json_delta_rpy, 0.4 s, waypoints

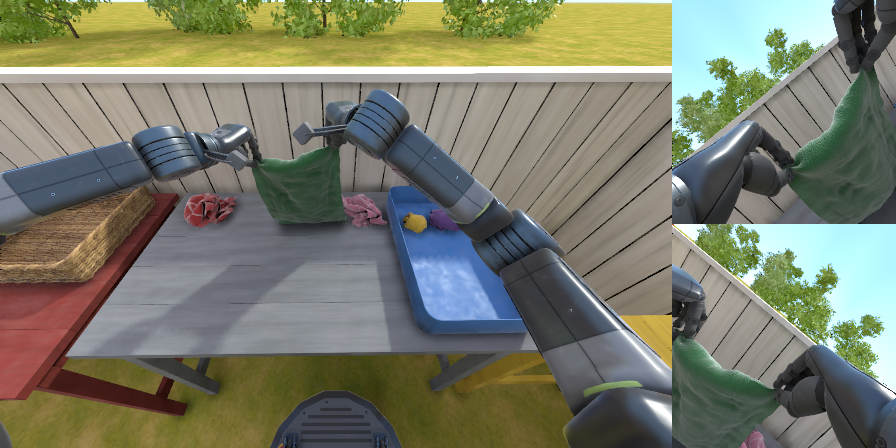R 601 8 1149, 52 14 -85, 82 22 53, 0, tips 15 40 124, 22 53 126, 3 51 125, -13 47 121, -28 49 109. L 606 203 1101, 51 -14 -85, -82 22 -53, 2, tips 12 -35 124, 22 -51 126, 9 -52 127, -13 -47 121, -28 -49 109. Base. Head 0 43. Camera 95 2 1387, 70 0 -71, 0 -100 0

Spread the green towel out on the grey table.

{"right": {"position": {"x": -33.4, "y": 0.0, "z": -30.7}, "rotation": {"roll": -0.9, "pitch": 3.8, "yaw": 0.0}, "thumb": {"thumb_x": 4.6, "thumb_y": 31.9, "thumb_z": -17.9}, "index": {"index_x": -3.2, "index_y": -21.5, "index_z": -10.5}, "middle": {"middle_x": 2.3, "middle_y": -10.0, "middle_z": -5.7}, "ring": {"ring_x": 0.0, "ring_y": 0.3, "ring_z": 0.0}, "little": {"little_x": 0.1, "little_y": 0.5, "little_z": 0.0}}, "left": {"position": {"x": -32.9, "y": 0.0, "z": -30.9}, "rotation": {"roll": 0.9, "pitch": 3.6, "yaw": 0.0}, "grip": 0.00, "thumb": {"thumb_x": 7.7, "thumb_y": -36.6, "thumb_z": -17.8}, "index": {"index_x": -2.7, "index_y": 23.0, "index_z": -11.4}, "middle": {"middle_x": -3.6, "middle_y": 13.7, "middle_z": -7.3}, "little": {"little_x": 0.0, "little_y": -0.5, "little_z": 0.0}}, "base": {"forward": 0.0, "left": -0.1, "turn_left": 0.0}}
